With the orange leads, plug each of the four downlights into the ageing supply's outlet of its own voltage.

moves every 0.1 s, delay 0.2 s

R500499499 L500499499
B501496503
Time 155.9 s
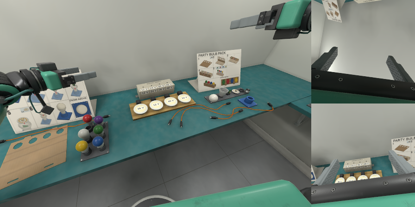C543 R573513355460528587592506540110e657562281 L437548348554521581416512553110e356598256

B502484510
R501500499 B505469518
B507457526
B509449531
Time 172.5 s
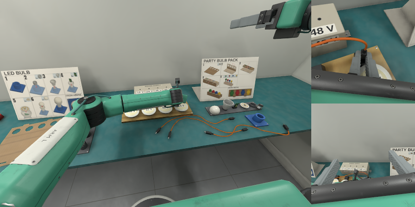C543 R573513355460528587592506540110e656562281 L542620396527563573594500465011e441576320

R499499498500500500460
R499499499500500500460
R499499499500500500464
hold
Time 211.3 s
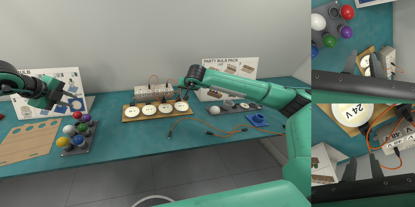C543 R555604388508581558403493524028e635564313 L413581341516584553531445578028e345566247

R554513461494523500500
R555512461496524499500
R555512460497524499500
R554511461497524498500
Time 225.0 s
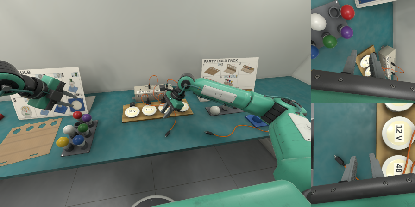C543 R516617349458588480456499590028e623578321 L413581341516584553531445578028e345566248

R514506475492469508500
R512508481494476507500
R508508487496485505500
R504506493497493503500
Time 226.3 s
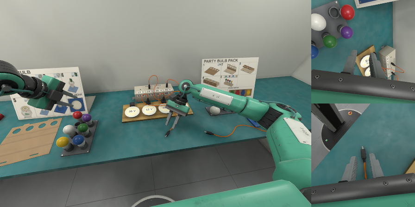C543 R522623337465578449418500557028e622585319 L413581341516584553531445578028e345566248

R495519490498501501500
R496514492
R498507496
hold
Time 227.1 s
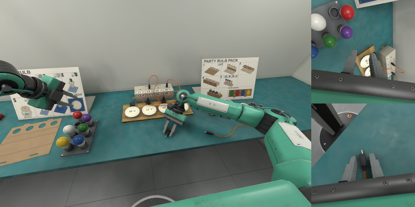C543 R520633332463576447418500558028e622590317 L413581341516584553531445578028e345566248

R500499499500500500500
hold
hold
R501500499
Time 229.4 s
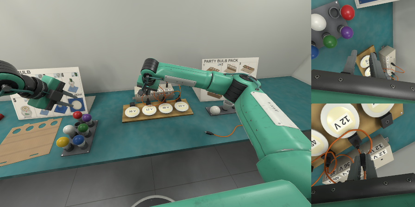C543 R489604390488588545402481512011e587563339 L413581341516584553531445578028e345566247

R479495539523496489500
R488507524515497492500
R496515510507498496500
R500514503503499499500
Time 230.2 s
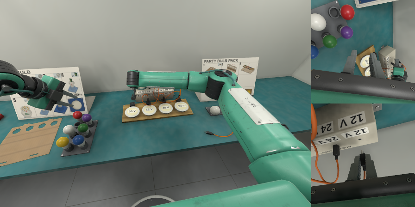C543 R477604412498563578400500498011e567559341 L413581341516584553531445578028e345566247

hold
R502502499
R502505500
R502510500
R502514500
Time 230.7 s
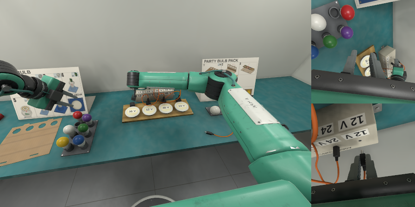C543 R478606412498563578400500498011e567560342 L413581341516584553531445578028e345566247

R501514499
R501511499
R501509499
R501510499
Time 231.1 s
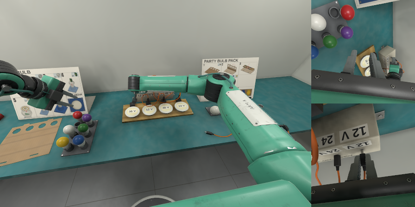C543 R478612412498562578400500498011e567563341 L413581341516584553531445578028e345566247

R501513499
R501515499
R501514500498500500500
R501514500
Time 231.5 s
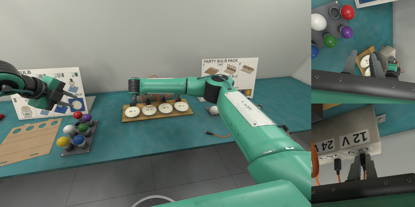C543 R478614413499561579400500498011e566564342 L413581342516583553531445578028e345566248

hold
hold
R501511500
R501507500
R501503500
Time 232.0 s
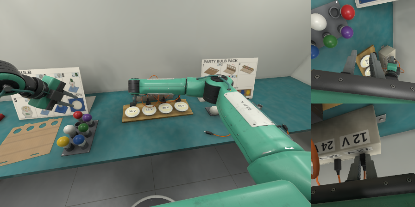C543 R478614413499561579400501498011e566565342 L413581342516583553531445578028e345566249

R501500500
R501498500
hold
hold
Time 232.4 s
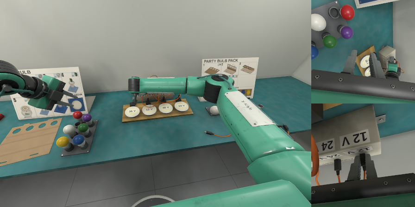C543 R478613412499563578400500498011e566564341 L413581341516584553531445578028e345566248

R501497499501500500517
hold
R501498499
hold
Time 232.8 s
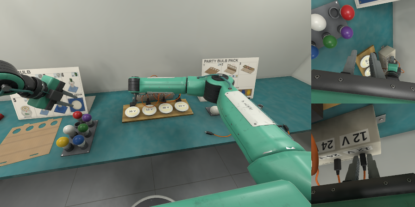C543 R478613412499563578400501498028e566563341 L413581341516584553531445578028e345566247

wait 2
R501498499
R501497498
R501492493
R502483486
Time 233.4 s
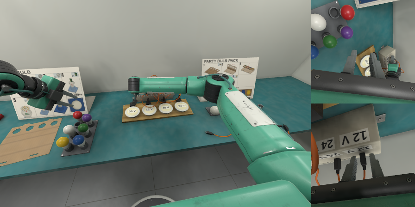C543 R478613412499562578400501498028e566563341 L413581341516584553531445578028e345566247

R503476480499501501500
R505472475499501502500
R514477472498503507500
R528487470495507514500e537505497
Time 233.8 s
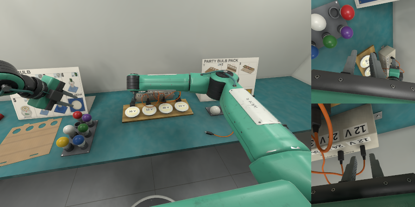C543 R479604404498563578400499499028e570558341 L413581341516584553531445578028e345566247

R540498469491510520500e550517492 Le501502503
R548507468489513524500
R552510467488515526500
R553512466487515525500
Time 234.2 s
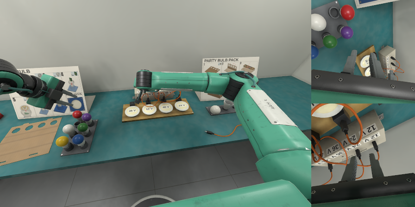C543 R494601390490570571405472515028e591563338 L413580341516583553531445578028e345566248

R552511467486516525500
R553511467485517524500
R552511467484517523500
R552511466483517523500
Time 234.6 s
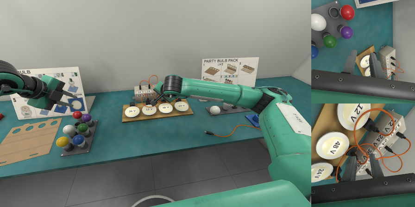C543 R513606377480577561424448540028e612570329 L413581341516583553531445578028e345566248

R553511466483518522500
R553511466482518521500e554494441
R552511466481518520500e550486437
R551510466480518519500
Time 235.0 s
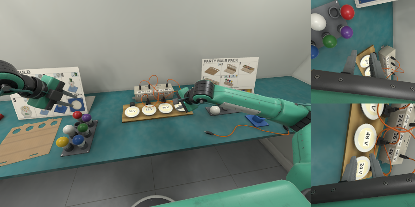C543 R539611361466582546463443573028e644573302 L413581341516584553531445578028e345566248

R551510466479518518500
R552510465478517517500
R550510466478517516500
R550510467478517515500
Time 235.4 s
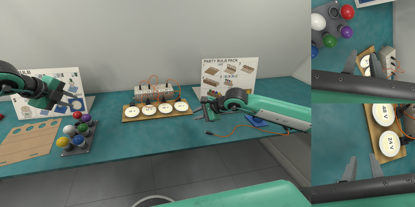C543 R561615346453583532500464593028e660564272 L413581341516584553531445578028e345566248

R544510471480515513500
R534511477484512510500
R521511485489507506500
R509507492
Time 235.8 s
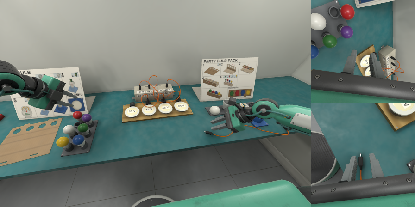C543 R581620334443580520527494596028e664552251 L413581342516584553531445578028e345566248

R502503497498501500500
hold
R500499499500500500500
hold
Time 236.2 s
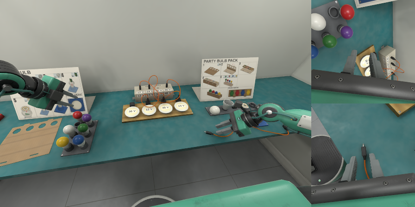C543 R583622332442580518530500595028e664551249 L413581342516584553531445578028e345566248

hold
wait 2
R498500499
hold
R499499499
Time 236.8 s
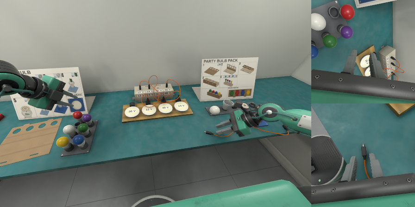C543 R583622332442580518530500595028e664551249 L413581342516584553531445578028e345566248

hold
hold
R499501500
R497503500
R493510502500501501500
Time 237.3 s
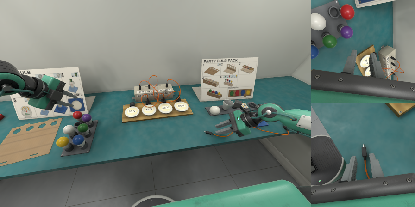C543 R583623333442579518530500595028e664551249 L413581342516584553531445578028e345566248

R490516503501502501500
R489518504501503501500
R488516504500503501500
R492511502500502500500
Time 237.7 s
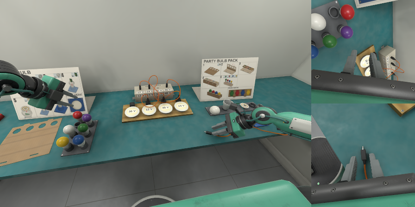C543 R579629334441579520532500595028e664554254 L413581342516584553531445578028e345566248

R496505500
R499501500
hold
hold
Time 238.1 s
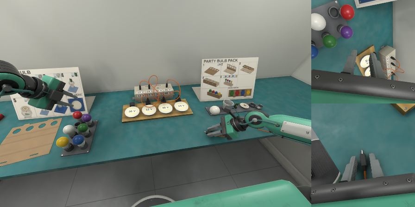C543 R577632335442579521534500594028e664556257 L413581342516584553531445578028e345566248

R500499499500500500472
hold
hold
hold
hold
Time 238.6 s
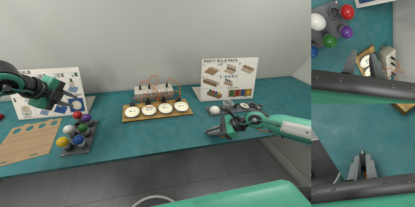C543 R577632335442579521534500594011e664556257 L413581342516584553531445578028e345566248

hold
R500498499
R500494499
R500484499
R498475499501500499500
R489470499504497498500
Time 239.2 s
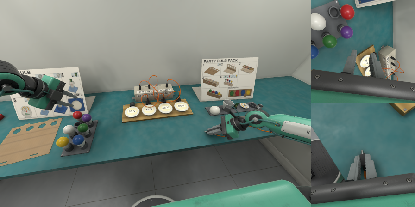C543 R577629335442579521534500594011e664555255 L413581342516584553531445578028e345566248

R478471500508494496500
R463478502514490492500
R450485503519486488500
R443489504521484487500
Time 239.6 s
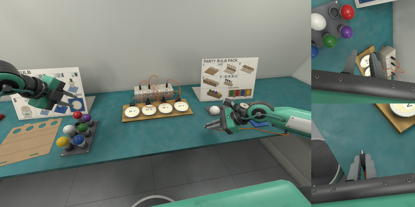C543 R567618336446580526524486596011e663557259 L413581342516584553531445578028e345566248

R441490504521483486500e476533566
R440490504521483484500e466531575
R440489504521483483500
R441491506519483483500
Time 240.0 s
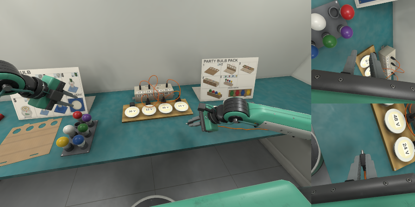C543 R541614337455581538493455589011e653571287 L413581342516584553531445578028e345566248

R442492508518483483500
R442493511518483482500e427506566
R441494514517483481500
R440494515516483480500
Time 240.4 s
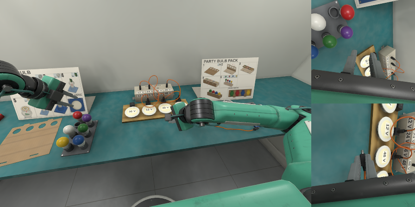C543 R515611341466579550457439567011e625579318 L413581341516584553531445578028e345566248

R441494515516484479500
R442495516516484478500
R446495518515484478500
R454494527514484478500
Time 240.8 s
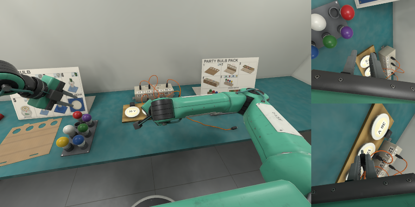C543 R489609349477575562424446537011e591573337 L413581341516584553531445578028e345566248

R464493538512485477500
R474493549512485476500
R481494555511486476500
R486499550509488479500
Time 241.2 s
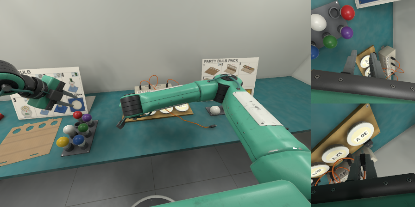C543 R473607362486569571406469512011e573564341 L413581341516584553531445578028e345566248

R490505542507491483500
R495513525504494490500
R499518512502497496500
R501514503
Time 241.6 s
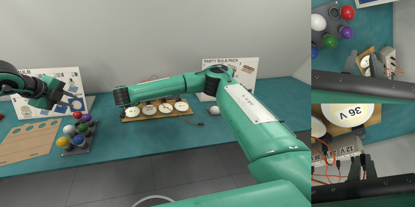C543 R466608383494562578400499493011e561555341 L413581341516584553531445578028e346566248

R502506500
R502502499
hold
hold
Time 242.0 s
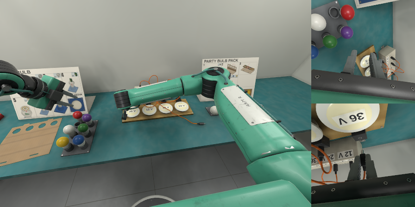C543 R466613384494562578400500492011e560557341 L413581341516584553531445578028e345566248

hold
hold
hold
R502499499
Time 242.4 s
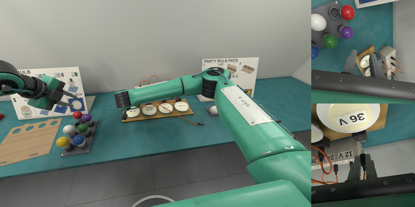C543 R466613384494562578400500492011e560557341 L413581341516584553531445578028e345566248

hold
R502498499
hold
hold
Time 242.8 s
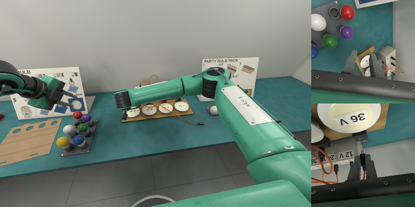C543 R467613384494562578400500492011e561557341 L413581341516584553531445578028e345566248

R501502499
R500506500
R500512500
R500516499
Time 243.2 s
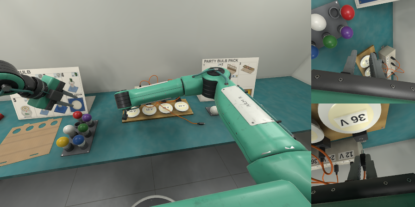C543 R467614384494562578400500492011e560558341 L413581341516584553531445578028e345566248

R500515499
R501511499
R501510499
R502511499
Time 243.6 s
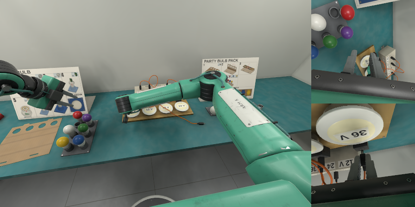C543 R466620384494562578400500492011e559561341 L413581341516584553531445578028e346566248

R501515499
R501516500
R501516500
R501514500
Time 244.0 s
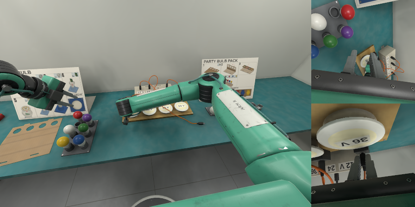C543 R466623385494560580400500492011e558563342 L413581342516583553531445578028e345566249

R501515500
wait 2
R501511500
R501507500
R501503500
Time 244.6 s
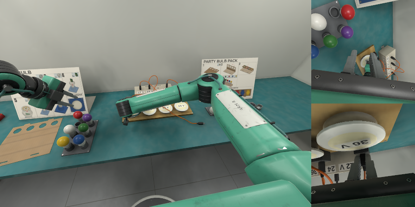C543 R466623385494559580400500492011e558563342 L413581342516583553531445578028e345566249

R501500500
R501498500
R501497500
R501496500
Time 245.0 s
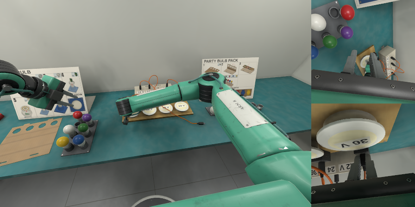C543 R466622384494562579400500492011e559562341 L413581341516584553531445578028e345566248

hold
hold
R501498499500500500500
hold
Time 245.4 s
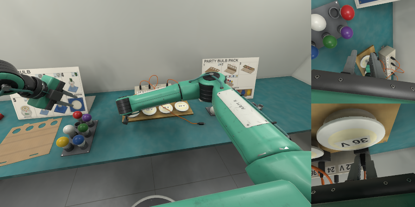C543 R466622384494563578400500492011e559562341 L413581341516584553531445578028e346566248

hold
hold
R501499499500500500500
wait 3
R501499499500500500517
hold
hold
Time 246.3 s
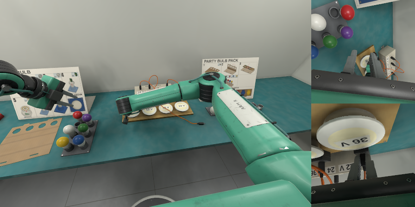C543 R466622384494563577400500492011e559562341 L413581341516584553531445578028e346566248

hold
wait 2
R501499499
R502496499501500500500
R502492497502500500500
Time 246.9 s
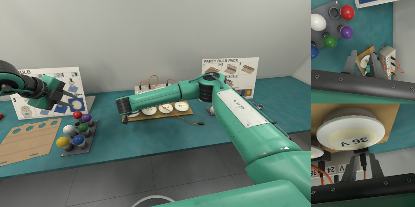C543 R466622384494563577400500492028e559562341 L413581341516584553531445578028e346566248

R502486490
R503479483
R506473478500500501500 L504499499
R511471476499501503500 L511498499499500499500
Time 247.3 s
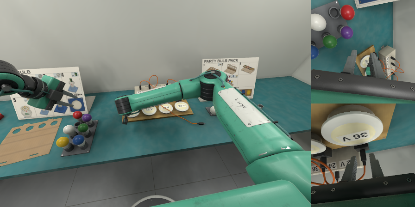C543 R467617380494562578400500492028e560559341 L413581341516584553531445578028e346566248

R524474480498504507500 L527497501497499497500
R539480486496507511500 L543496502495499494500
R551484491494509514500 L558496503494499492500
R557486492493511516500 L565496503493498492500
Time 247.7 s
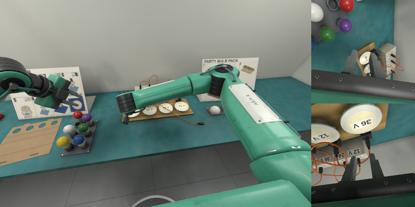C543 R477606372492564577401490498028e572554341 L424580342520585549527447580028e349567258

R560488492493512517500 L568496502492498491500
R561488493493512517500 L568496502492499491500e534501552
R560489493492512517500 L567498502492499491500
R560488492492513516500 L568498503492499491500
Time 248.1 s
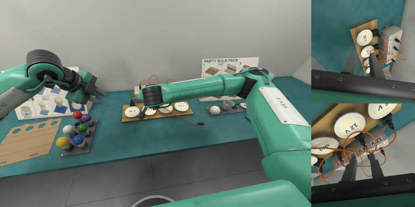C543 R501600368488569571407466516028e600556335 L452579343530587539519454587028e361569281

R560488492492513515500 L568499502492499491500
R559489493492512515500 L567499502492498491500
R559488492492513516500 L567499502492498491500
R559487492491513515500 L567499502492499491500
